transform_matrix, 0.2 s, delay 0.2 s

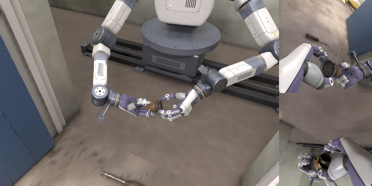R 565 -42 168, 0 92 38, -29 37 -88, 42, tips 15 18 124, 24 74 125, 6 76 126, -10 43 56, -22 41 51. L 565 4 188, -3 -93 -37, -96 -8 27, 47, tips 15 -14 124, 24 -76 125, 6 -77 125, -10 -41 60, -21 -40 54. Base. Camera 1116 51 746, -72 -19 -67, -26 97 1
right matrix: 0.958 -0.287 0.004 0.565 0.106 0.367 0.924 -0.042 -0.267 -0.885 0.382 0.168; gripper: 0.042; thumb: 0.015 0.018 0.124; index: 0.024 0.074 0.125; middle: 0.006 0.076 0.126; ring: -0.010 0.043 0.056; little: -0.022 0.041 0.051
left matrix: 0.278 -0.960 -0.027 0.565 -0.367 -0.080 -0.927 0.004 0.888 0.267 -0.374 0.188; gripper: 0.047; thumb: 0.015 -0.014 0.124; index: 0.024 -0.076 0.125; middle: 0.006 -0.077 0.125; ring: -0.010 -0.041 0.060; little: -0.021 -0.040 0.054
base: 0.000 0.000 0.000

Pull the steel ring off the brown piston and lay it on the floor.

right matrix: 0.958 -0.287 0.004 0.565 0.106 0.367 0.924 -0.042 -0.266 -0.885 0.382 0.169; gripper: 0.028; thumb: 0.017 0.040 0.119; index: 0.022 0.062 0.123; middle: 0.006 0.065 0.123; little: -0.021 0.041 0.051
left matrix: 0.277 -0.960 -0.027 0.566 -0.368 -0.080 -0.927 0.014 0.888 0.267 -0.375 0.192; gripper: 0.032; thumb: 0.015 -0.019 0.124; index: 0.023 -0.074 0.125; middle: 0.006 -0.074 0.125; ring: -0.011 -0.042 0.059
